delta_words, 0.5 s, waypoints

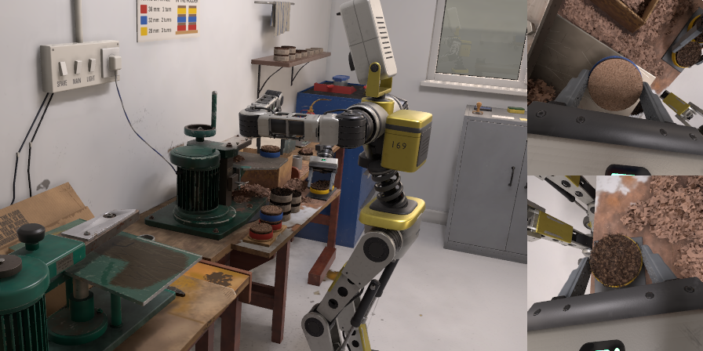R 261 698 2119, -15 77 -62, -97 0 23, 74. L 54 538 2036, 1 97 26, 100 0 -3, 75. Base. Camera 1518, 2 30 95, 100 -5 0

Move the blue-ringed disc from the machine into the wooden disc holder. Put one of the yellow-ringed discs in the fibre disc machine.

R left 25 up 103 near 7 close 6 L left 5 up 10 near 114 cw 13 close 6 B500500500
